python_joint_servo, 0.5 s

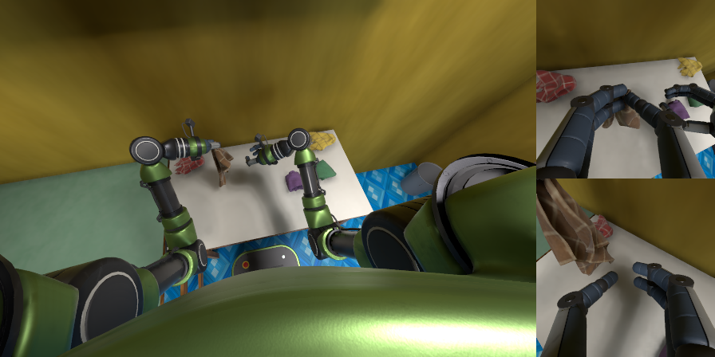R joints -4 3 117 62 -102 58, 529 -24 230, 54 52 -66, 68 -73 -1, 20, tips 0 -19 146, 12 18 146, -12 18 146. L joints 5 8 129 63 -101 90, 543 111 314, 59 -33 -74, -30 -94 18, 0, tips 0 7 145, 12 -7 147, -12 -7 146. Torso joints 647. Base. Head -11 63. Camera 95 -12 853, 45 -9 -89, -19 -98 0
right.servo_j([-0.077, 0.059, 2.037, 1.091, -1.782, 1.006])
right.gripper.move(0.020)
right.move_thumb(0.000, -0.019, 0.146)
right.move_index(0.012, 0.018, 0.146)
right.move_middle(-0.012, 0.018, 0.146)
left.servo_j([0.084, 0.137, 2.249, 1.096, -1.769, 1.568])
left.gripper.move(0.000)
left.move_thumb(0.000, 0.007, 0.145)
left.move_index(0.012, -0.007, 0.147)
left.move_middle(-0.012, -0.007, 0.146)
torso.move(0.647)
base.move(0.000, 0.000, 0.000)
head.move(-0.192, 1.098)

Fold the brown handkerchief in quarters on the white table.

right.servo_j([-0.030, 0.079, 1.846, 1.326, -1.890, 0.566])
right.gripper.move(0.021)
right.move_thumb(0.000, -0.020, 0.145)
right.move_index(0.012, 0.019, 0.146)
right.move_middle(-0.012, 0.019, 0.146)
left.move_thumb(0.000, -0.006, 0.138)
left.move_index(0.012, 0.005, 0.142)
left.move_middle(-0.012, 0.002, 0.142)
head.move(-0.193, 1.098)
